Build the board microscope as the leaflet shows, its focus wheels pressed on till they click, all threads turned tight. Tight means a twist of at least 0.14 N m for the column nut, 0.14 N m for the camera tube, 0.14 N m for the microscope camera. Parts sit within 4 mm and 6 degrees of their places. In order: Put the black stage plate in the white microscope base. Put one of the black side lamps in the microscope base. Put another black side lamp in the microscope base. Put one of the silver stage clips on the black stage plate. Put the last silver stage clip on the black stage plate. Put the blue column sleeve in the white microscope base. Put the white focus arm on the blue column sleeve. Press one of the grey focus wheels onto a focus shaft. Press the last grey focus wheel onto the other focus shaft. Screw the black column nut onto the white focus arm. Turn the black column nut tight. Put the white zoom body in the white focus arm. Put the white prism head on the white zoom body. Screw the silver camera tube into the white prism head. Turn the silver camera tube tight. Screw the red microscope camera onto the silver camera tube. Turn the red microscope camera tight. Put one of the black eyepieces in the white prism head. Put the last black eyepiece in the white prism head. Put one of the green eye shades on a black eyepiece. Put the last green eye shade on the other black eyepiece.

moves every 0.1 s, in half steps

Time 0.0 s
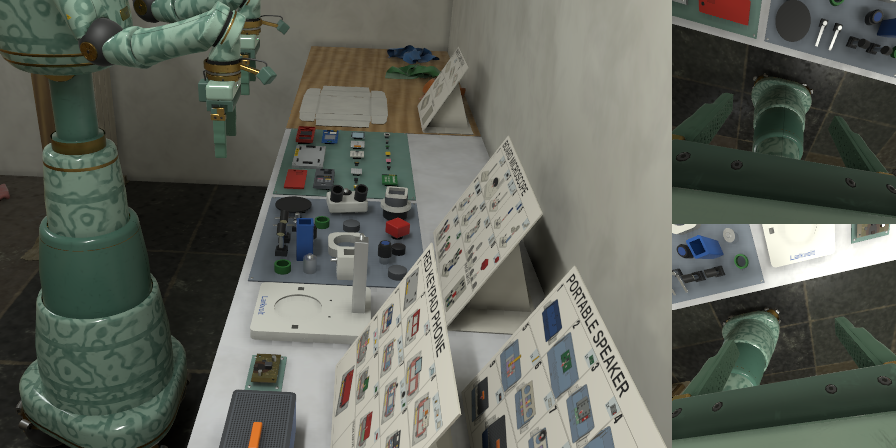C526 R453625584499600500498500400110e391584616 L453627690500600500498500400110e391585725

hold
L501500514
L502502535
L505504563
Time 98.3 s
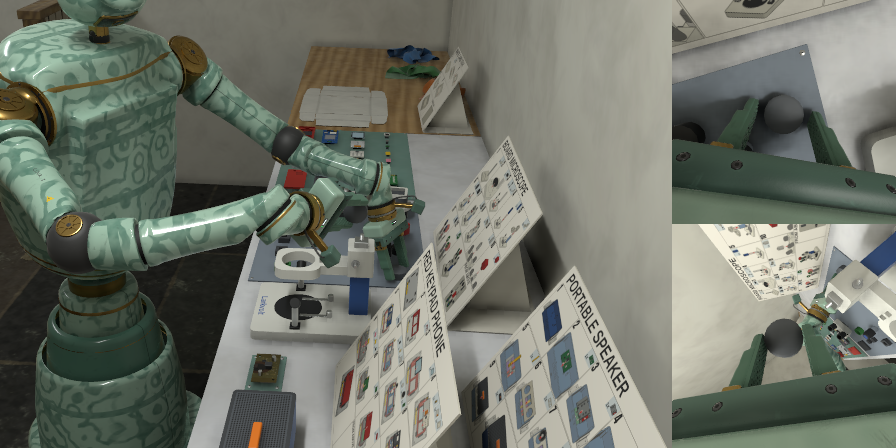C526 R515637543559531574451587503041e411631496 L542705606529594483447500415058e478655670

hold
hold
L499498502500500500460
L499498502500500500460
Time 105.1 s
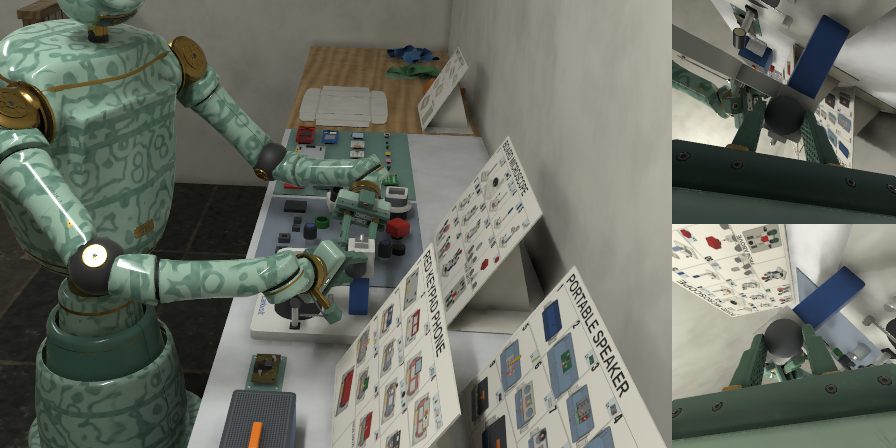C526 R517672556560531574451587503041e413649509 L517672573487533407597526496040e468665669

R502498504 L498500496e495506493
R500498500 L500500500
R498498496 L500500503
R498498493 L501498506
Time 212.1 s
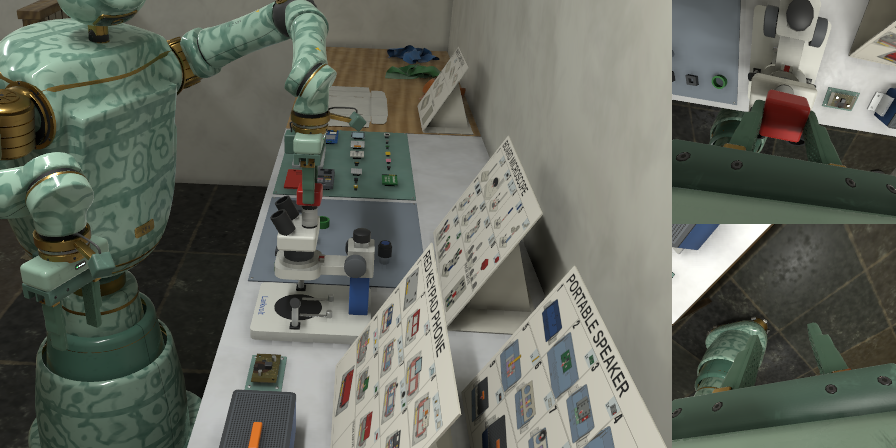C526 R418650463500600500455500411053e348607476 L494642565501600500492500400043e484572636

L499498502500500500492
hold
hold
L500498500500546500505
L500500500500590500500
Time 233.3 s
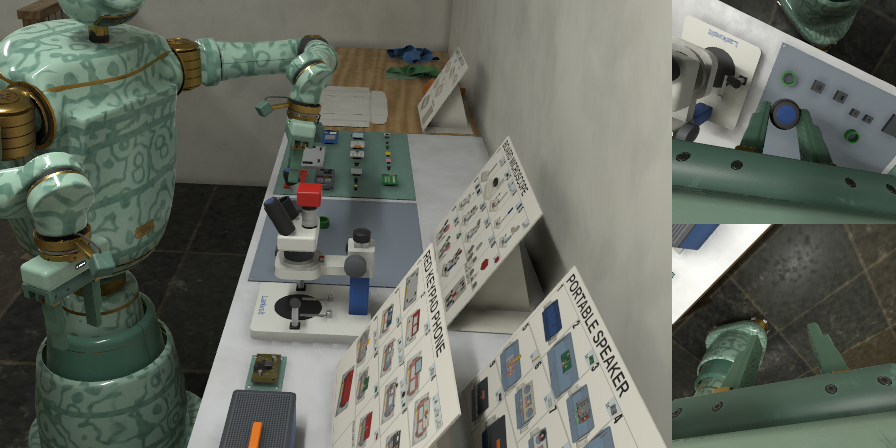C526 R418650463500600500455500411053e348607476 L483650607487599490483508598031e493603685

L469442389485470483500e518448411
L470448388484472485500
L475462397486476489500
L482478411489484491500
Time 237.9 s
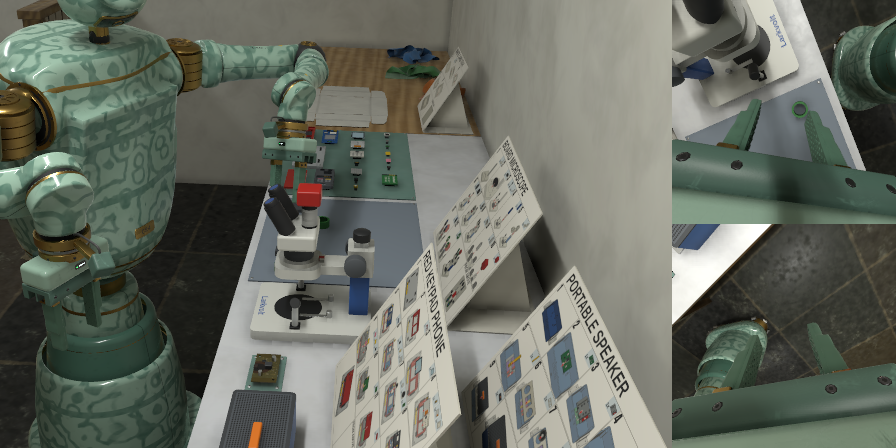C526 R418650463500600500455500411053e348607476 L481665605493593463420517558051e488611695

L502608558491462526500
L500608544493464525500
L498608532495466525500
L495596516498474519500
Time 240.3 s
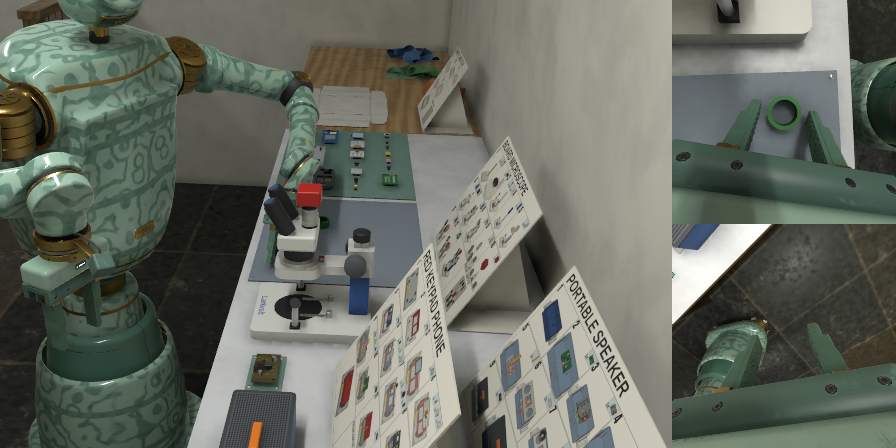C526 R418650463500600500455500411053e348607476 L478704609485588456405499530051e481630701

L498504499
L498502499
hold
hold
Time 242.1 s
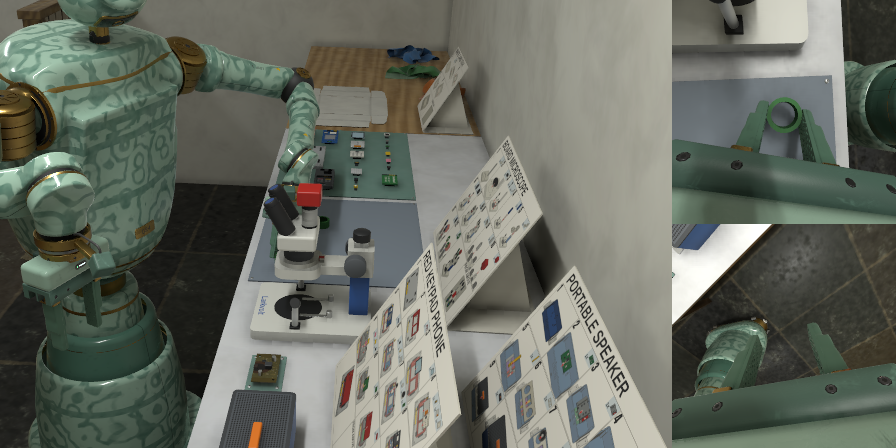C526 R419650463500600500455500411053e348607476 L478698609487588455405501530035e481628702

L498402493499500489500
L499388486499500486500
L498382480498502483500
L494382472498502483500
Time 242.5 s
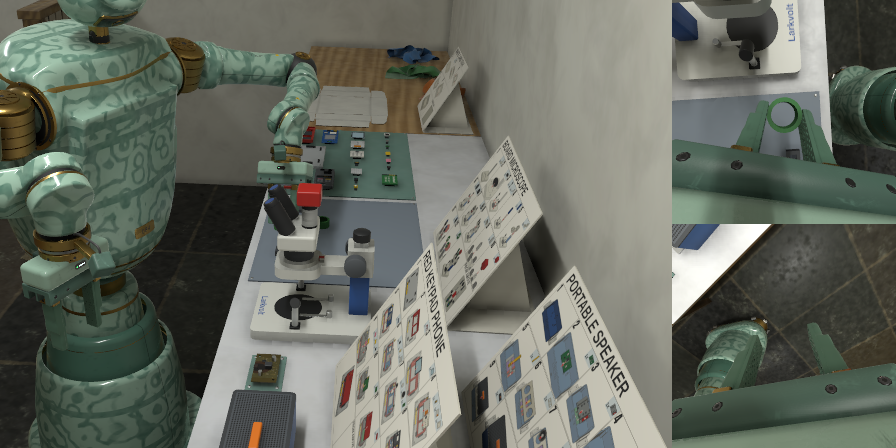C526 R418650463500600500455500411053e348607476 L478673605497589454406513530035e483619703

L491384464498502483500
L488388454498500483500
L486392445498500480500e538438428
L482400434500502482500
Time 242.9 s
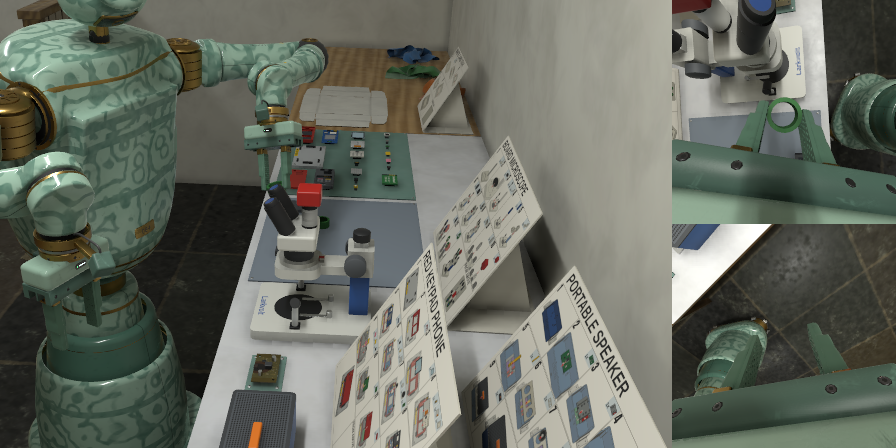C526 R419650463500600500455500411053e348607476 L476650595509588453408526531035e489608693

L479406424500502482500
L479418415500500482500
L478430407500500482500
L481448402498500483500
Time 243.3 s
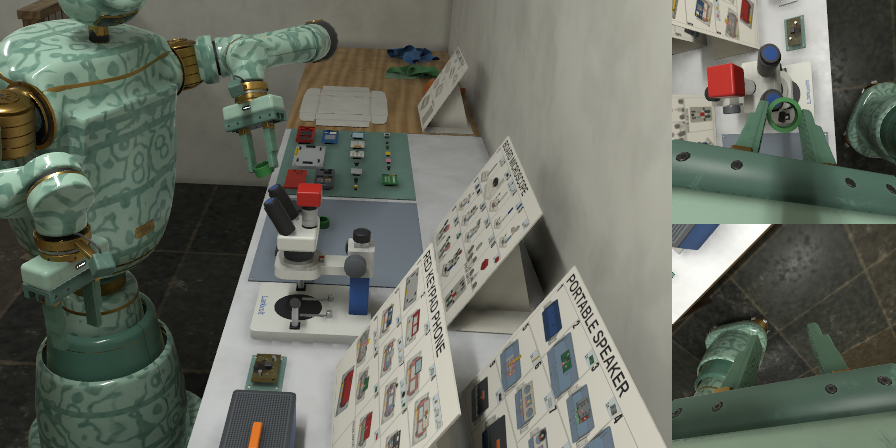C526 R419650463500600500455500411053e348607476 L472634578519586454412536531035e495592668

L486466406498500483500
L498492421497500487500
L509516438499500492500
L519536461498500496500
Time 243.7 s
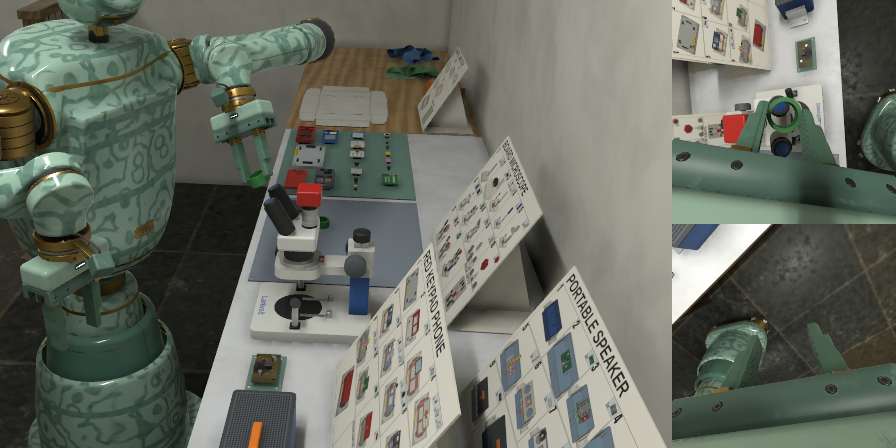C526 R418650463500600500455500411053e348607476 L471633560528584454416545531035e493588649

L524544481
L515530494
hold
hold
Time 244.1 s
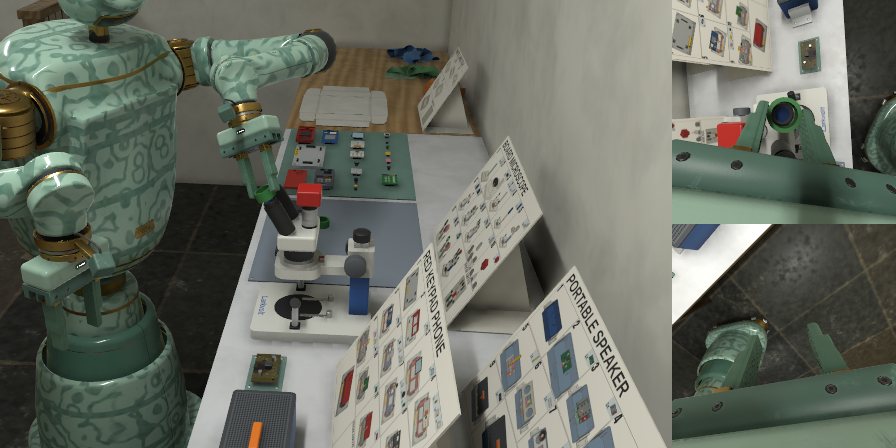C526 R418650463500600500455500411053e348607476 L474638558528584453416545531035e494593647

hold
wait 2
L500500503
hold
hold
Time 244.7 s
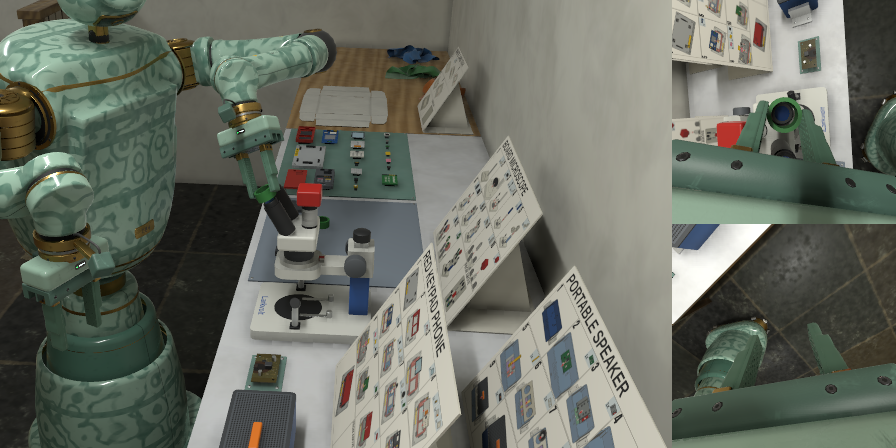C526 R418650463500600500455500411053e348607476 L474638558528584453416545531035e494593648

hold
L501504498501500498500
L504506498
L503506500
L502506501
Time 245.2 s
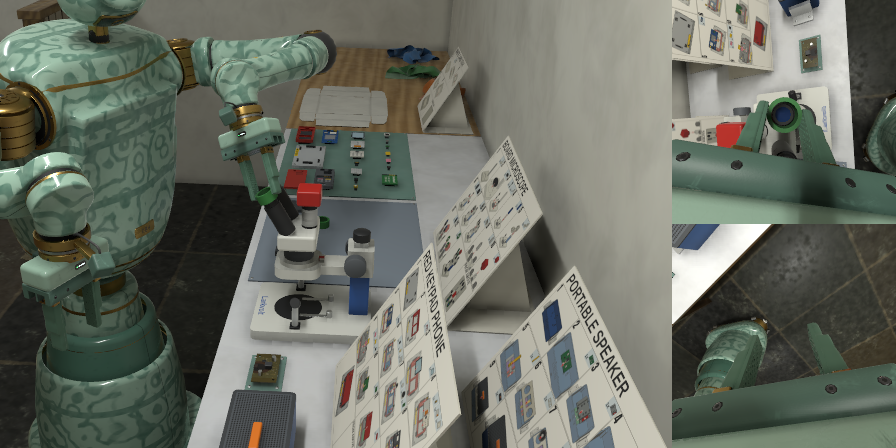C526 R418650463500600500455500411053e348607476 L475639558529584453417546531035e494594647

L502506501
L503506500
L503506500
L504506501
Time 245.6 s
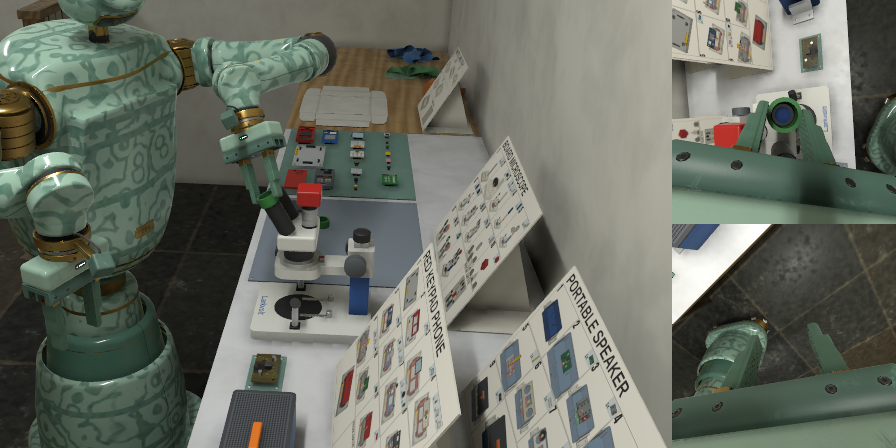C526 R418650463500600500455500411053e348607476 L476641558529584453417546531035e494595647

L503504503
L502502501
hold
hold
L500500500500500500513
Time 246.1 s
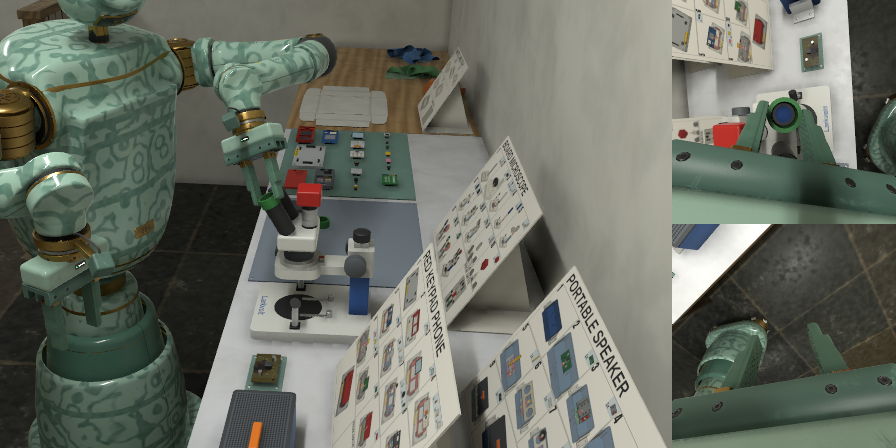C526 R418650463500600500455500411053e348607476 L476641558529584453417546531035e494596648

hold
hold
L499500502
L495492506
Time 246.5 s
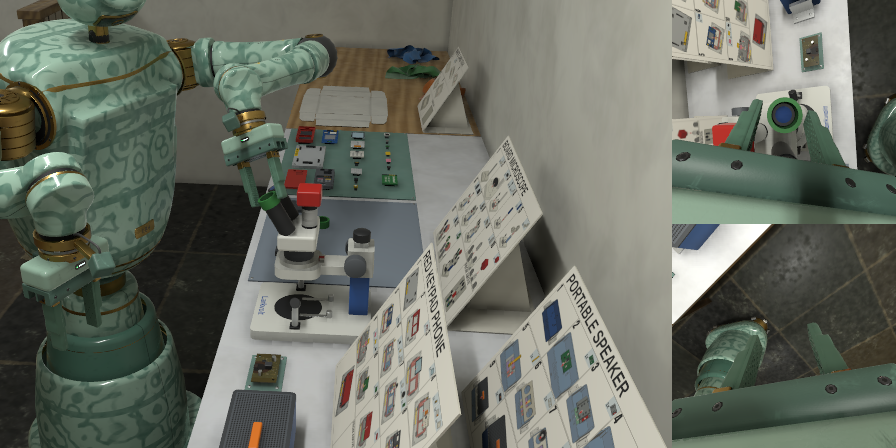C526 R418650463500600500455500411053e348607476 L476642558529584453417546531048e494596648

L491478514
L490466525
L487460541
L491470562500500503500
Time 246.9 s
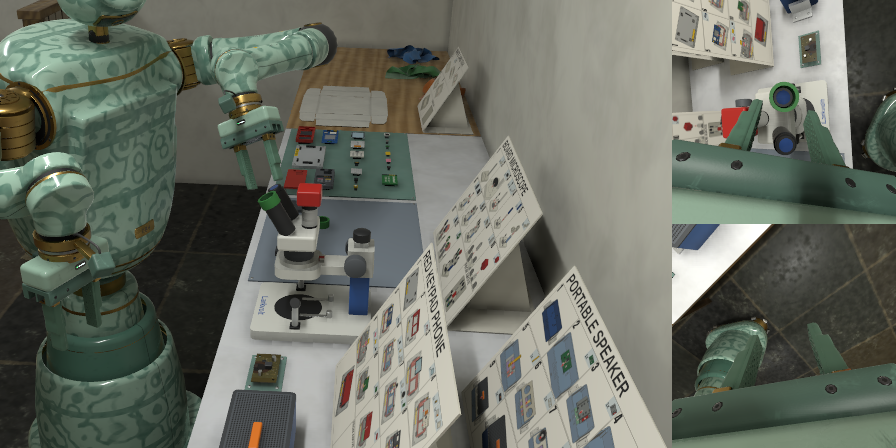C526 R418650463500600500455500411053e348607476 L474635563529584453417546531048e494591652

L502494589499500507500
L514520607500500513500
L519540613500500516500
L523552614500500516500
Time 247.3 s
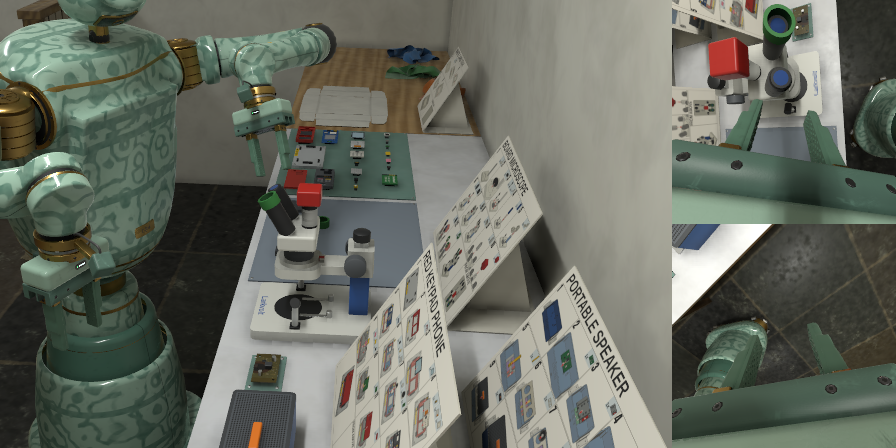C526 R419650463500600500455500411053e348607476 L477640587521585452413538530048e494596676

L526558611500500516500
L527562610502498517500
L527564607502498517500
L528566605503500515503
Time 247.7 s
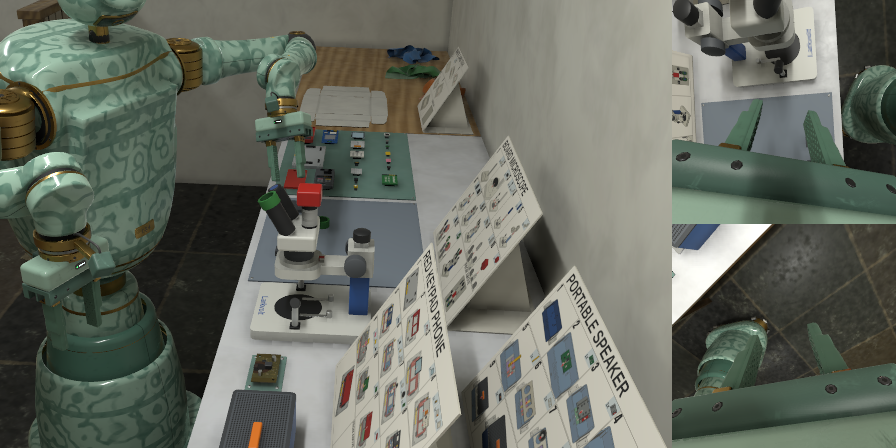C526 R418650463500600500455500411053e348607476 L483653611511587452409527530048e482607706

L529566604503500515500
L528568602502498517500
L528570602502498517500
L530570602503500515500
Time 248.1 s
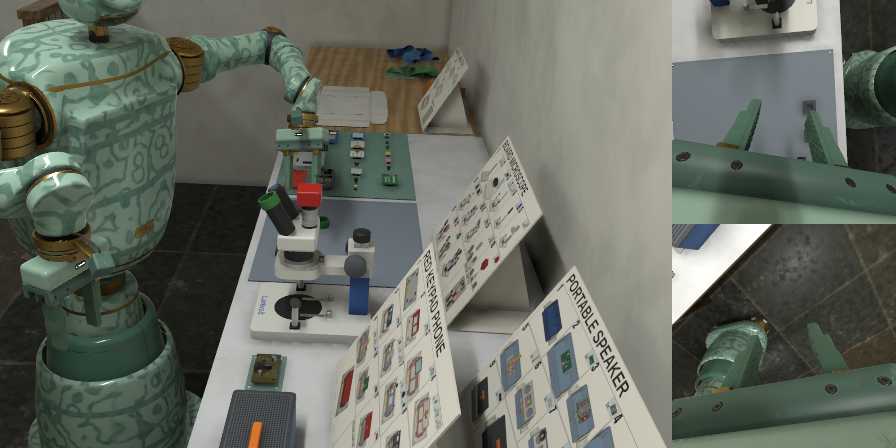C526 R418650463500600500455500411053e348607476 L489668633500588453406515529051e464609724

L530570599501500514500
L530572599501500514500
L530572599503500515500
L530570596504500514500
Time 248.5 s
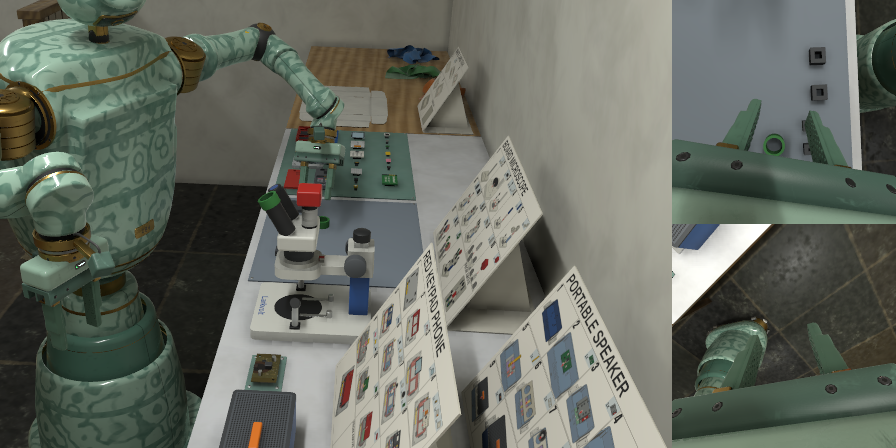C526 R418650463500600500455500411053e348607476 L496684654490588454404504529051e456607729

L528568590502500510500
L525562574502498507500
L518550554
L510532532
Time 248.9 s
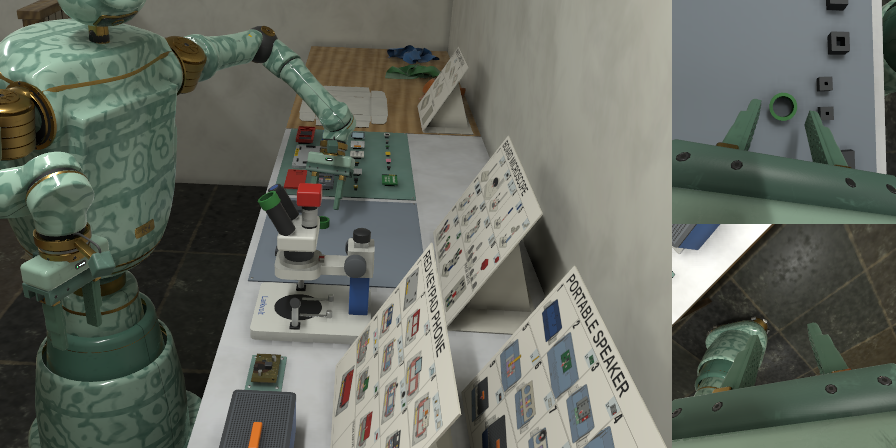C526 R419650463500600500455500411053e348607476 L500696669486588455404499528051e457609729

L503514515
hold
hold
hold
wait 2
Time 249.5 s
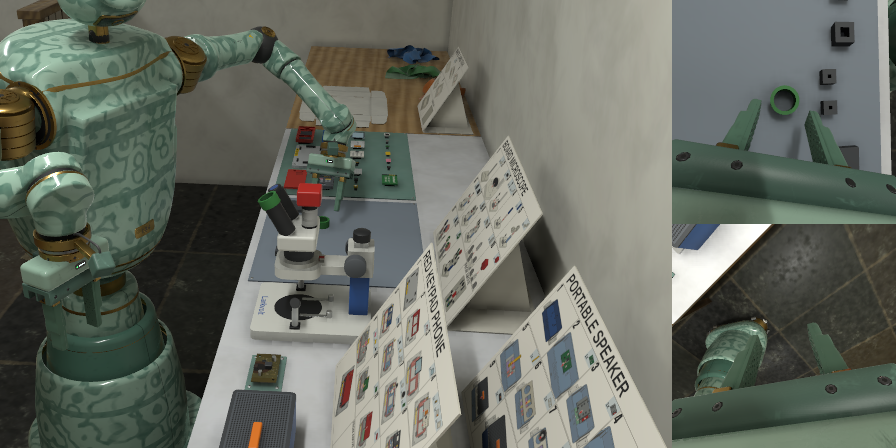C526 R418650463500600500455500411053e348607476 L500697670486588455404500528051e457609729

L500498497
hold
hold
hold
L498506496
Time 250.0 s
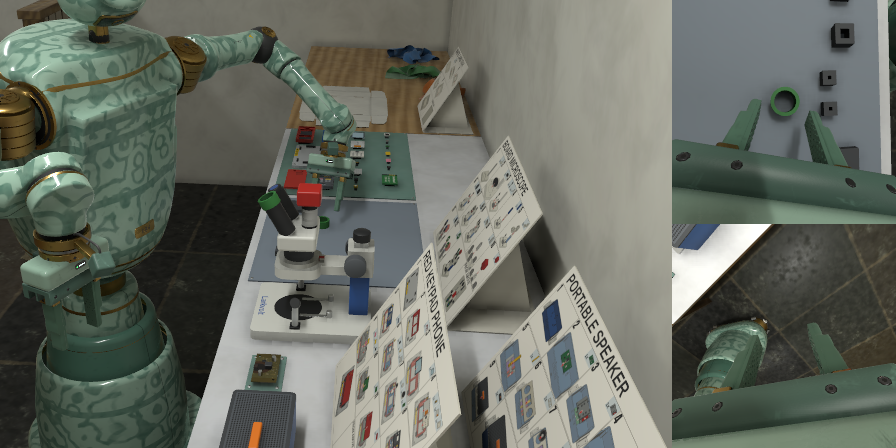C526 R418650463500600500455500411053e348607476 L501697669487588455404500528051e457609728

L496516492
L496524489
L496528486
L494524488
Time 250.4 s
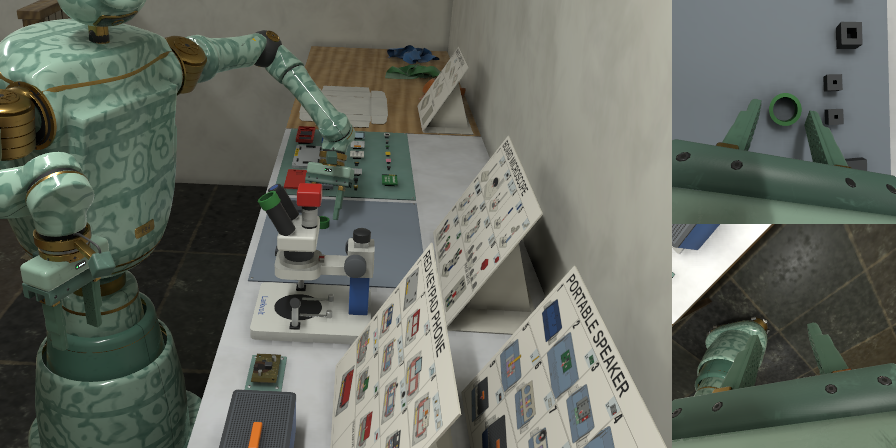C526 R418650463500600500455500411053e348607476 L500702666486588455404500528051e460611727

L496518492
L498510496
L500506497
L498502499
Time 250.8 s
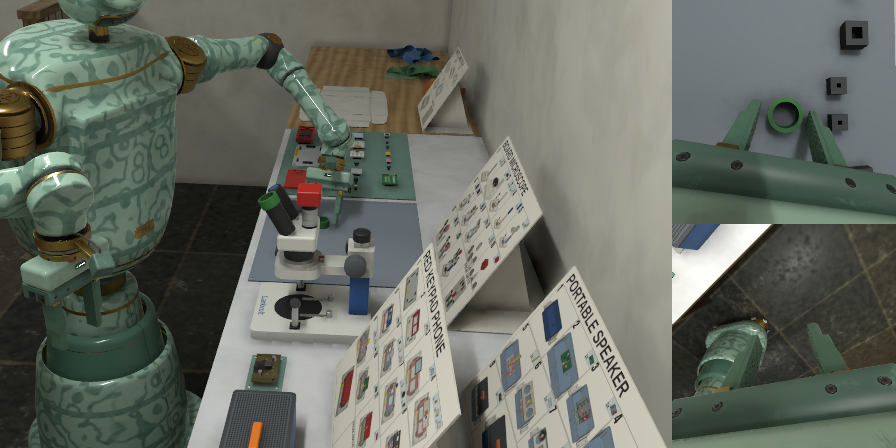C526 R418650463500600500455500411053e348607476 L499705665486588455404500528051e461612726

hold
hold
L500498500500502500460
L500500500500502500460
L500500500500500500460
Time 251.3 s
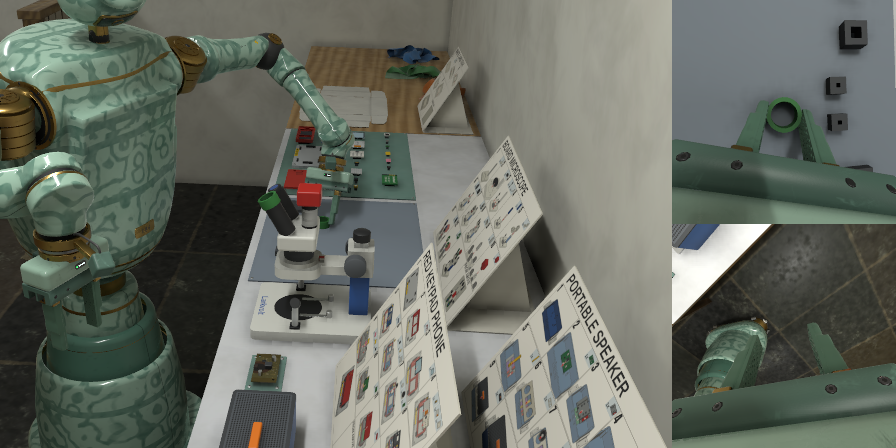C526 R418650463500600500455500411053e348607476 L499704665486588455404500529035e461612726

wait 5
L499500502
hold
hold
L497478500
L497452497501502498500
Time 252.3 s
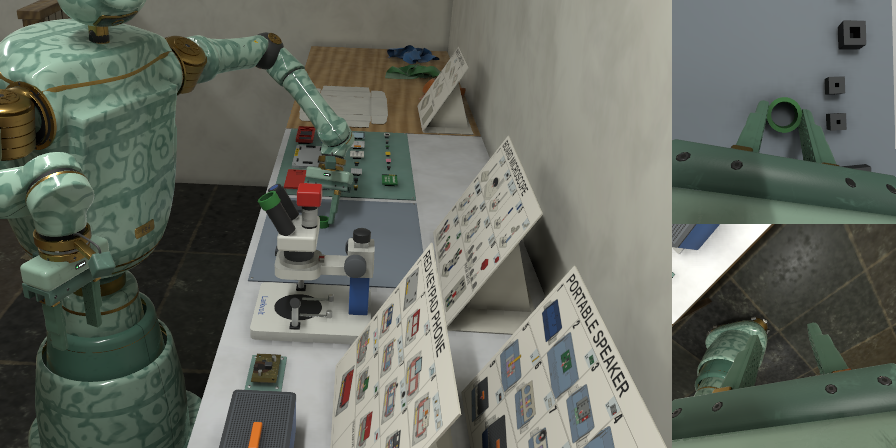C526 R419650463500600500455500411053e348607476 L499703665486588455404500529035e460612726

L496422486499504494500
L491402472499508492500
L485396455502514488500
L479398437501518486500
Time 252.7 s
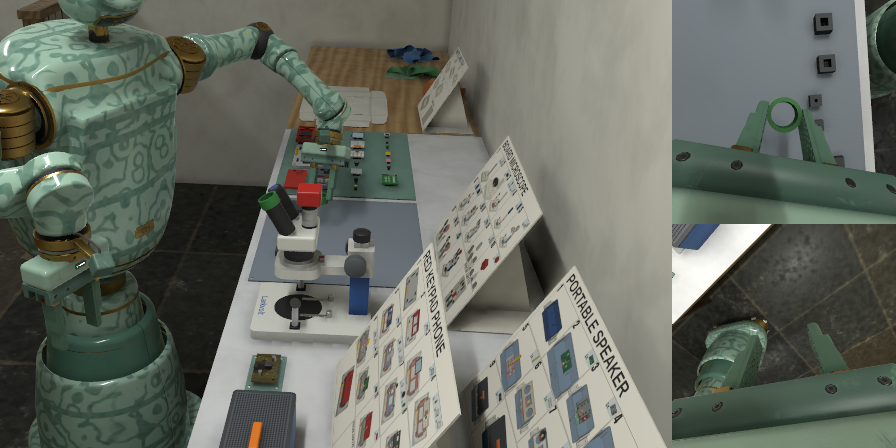C526 R418650463500600500455500411053e348607476 L497684660490590457406506534035e455606730

L475404423500518484500
L473410413501518483500
L471420406503518484500
L469426402503518484500
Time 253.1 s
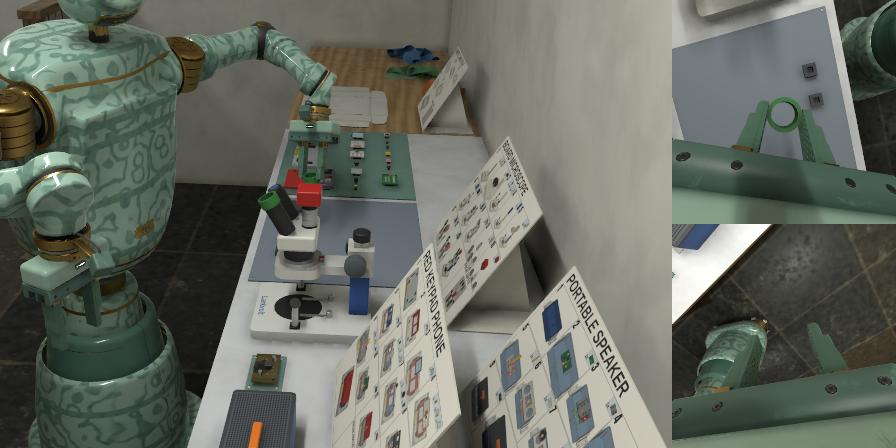C526 R418650463500600500455500411053e348607476 L492664642495591459413517547035e459607727

L467432398503518484500e575504445
L467436395503518484500e586494426
L468440394503518484500
L466446393504518485500
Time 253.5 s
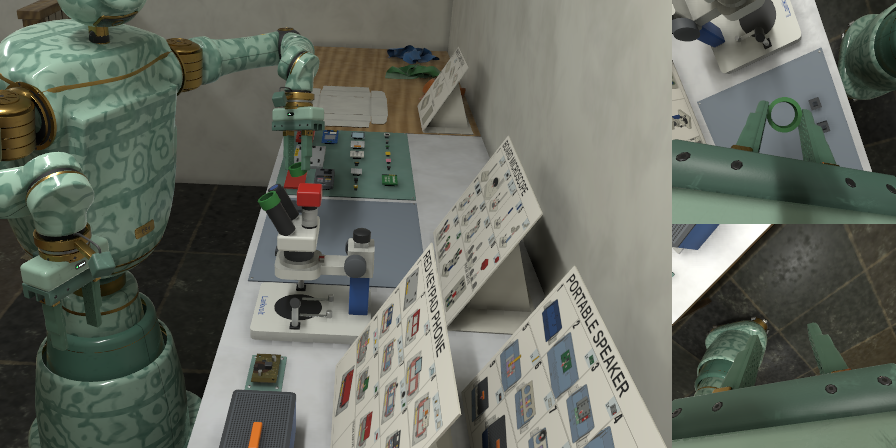C526 R418650463500600500455500411053e348607476 L485651620501593462423525558035e477606712

L466448390504520485500
L467452388503520484500
L467456388503518484500
L468460387504516485500
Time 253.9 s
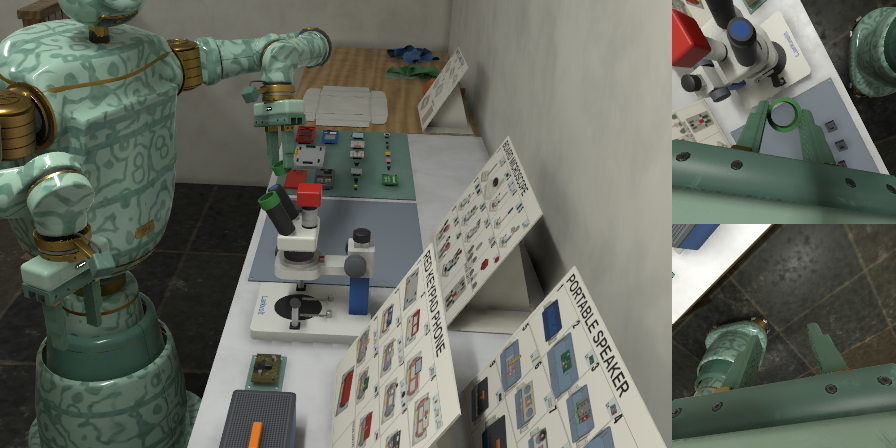C526 R419650463500600500455500411053e348607476 L478640595507594465435531570035e493599684

L474470396503512490500
L482484411501508493500
L494500438
L503512461498502499500
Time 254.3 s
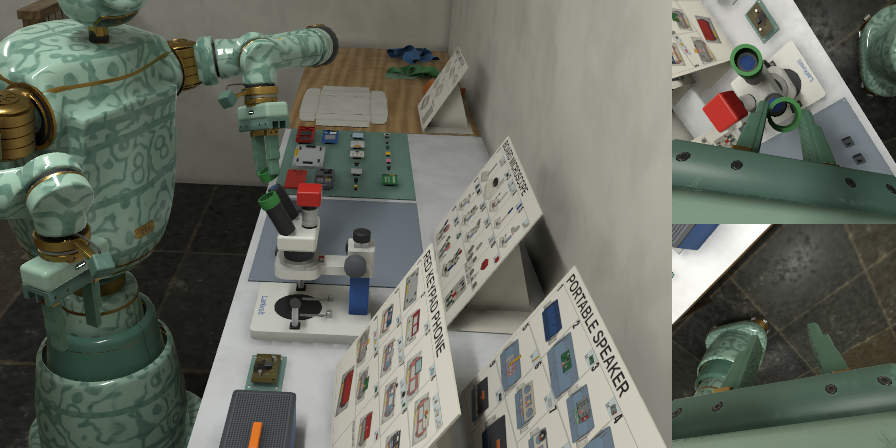C526 R418650463500600500455500411053e348607476 L474636576511594467442533575035e495594661

L505512484
hold
hold
hold
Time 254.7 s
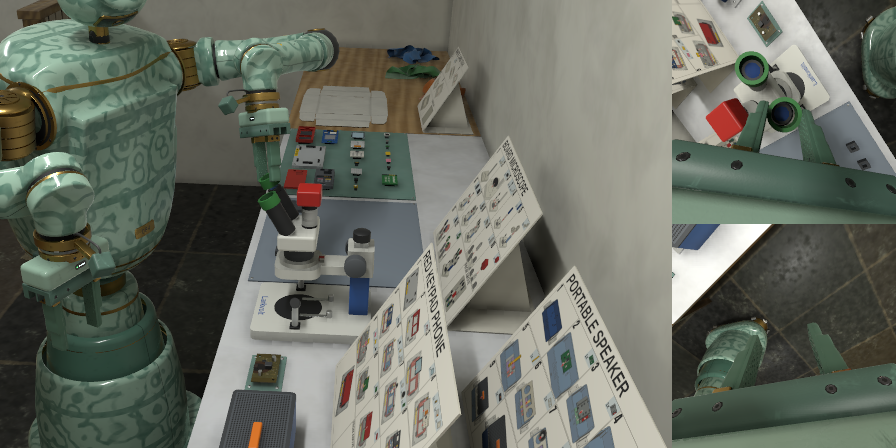C526 R418650463500600500455500411053e348607476 L475638574510594466442533575035e495595659

L503502500
L504506498
L504506498
L503506500
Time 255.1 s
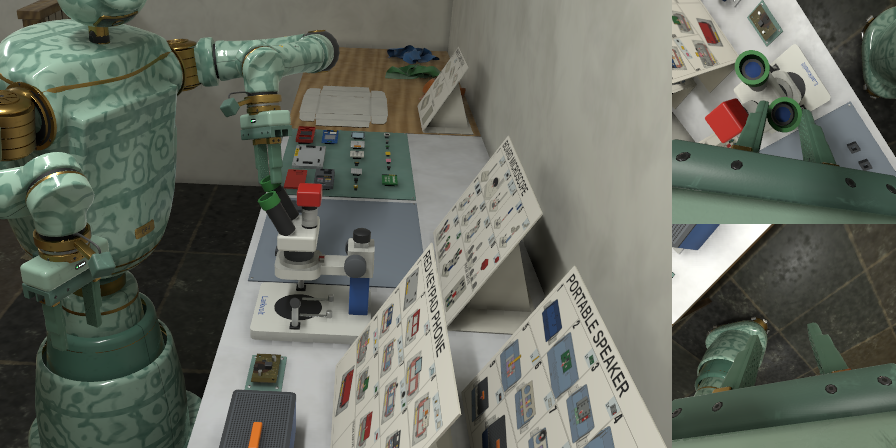C526 R418650463500600500455500411053e348607476 L475639574510594467442533575035e496596659

L502506501
L503504503
L504506501
L503508500
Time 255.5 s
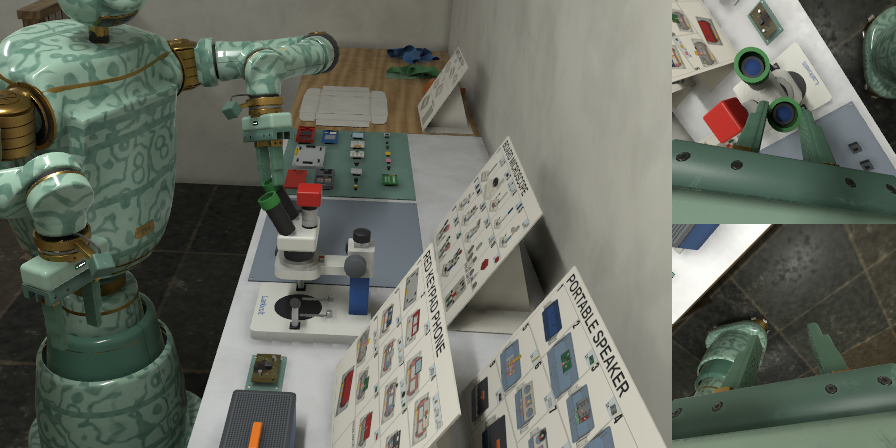C526 R418650463500600500455500411053e348607476 L476640574510594466442533575035e496597660

L502506501
L502502501
hold
hold
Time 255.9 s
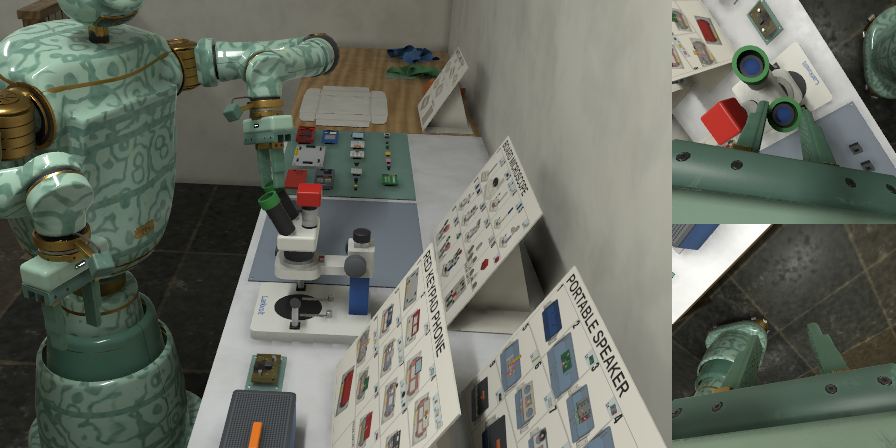C526 R418650463500600500455500411053e348607476 L477641574510594466442533575035e496598660

L500500500501500498513
hold
hold
hold
L499496502
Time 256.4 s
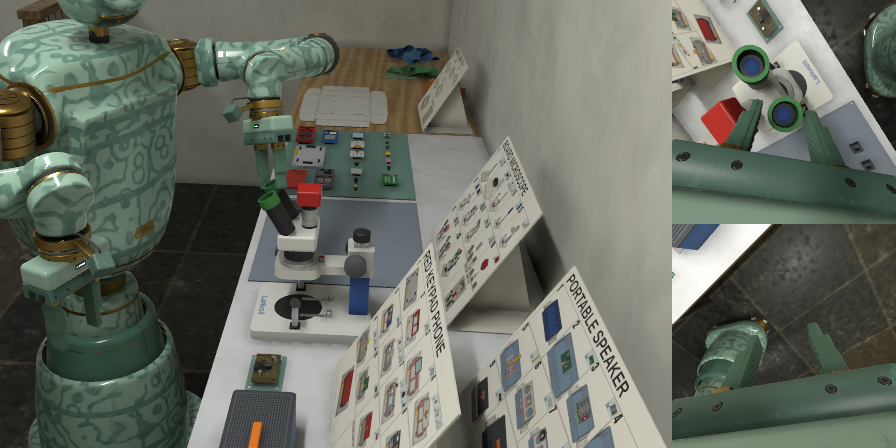C526 R418650463500600500455500411053e348607476 L477641574511594467442533575048e496597659

L496482507
L493466515
L484450529
L476440545
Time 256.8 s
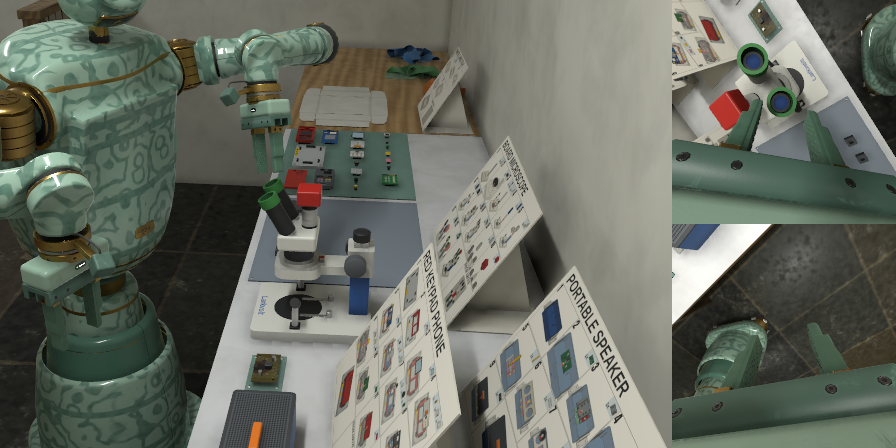C526 R419650463500600500455500411053e348607476 L475633578511594467442533575048e495593662

L462442562
L452450572
L455466564
L466482548
